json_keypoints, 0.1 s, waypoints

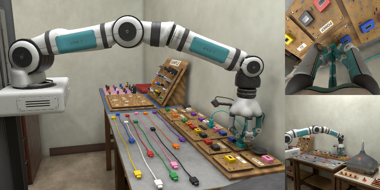R 757 -245 51, 0 0 -100, 100 -1 0, 6, tips 0 -10 143, 14 0 141, 5 10 141, -6 10 142, -14 -1 141. Base. Camera 237 -888 373, 24 95 -22, 97 -24 0
{"arm": {"points": [757.5, -244.8, 170.8, 744.4, -245.3, 50.8, 770.3, -245.4, 50.8], "thumb": [0.0, -10.4, 143.2], "index": [14.0, 0.0, 141.0], "middle": [5.0, 9.9, 141.2], "ring": [-5.9, 9.8, 141.6], "little": [-14.2, -0.6, 140.9]}, "base": [0.0, 0.0, 0.000]}

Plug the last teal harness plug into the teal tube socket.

{"arm": {"points": [756.4, -244.2, 170.8, 732.8, -245.2, 50.6, 782.0, -245.6, 51.0], "thumb": [0.0, 18.8, 118.3], "index": [-21.5, 7.1, 108.0], "middle": [-14.6, -19.2, 106.9], "ring": [14.1, -20.1, 106.6], "little": [21.8, 5.5, 107.7]}, "base": [-0.3, -0.1, 0.000]}
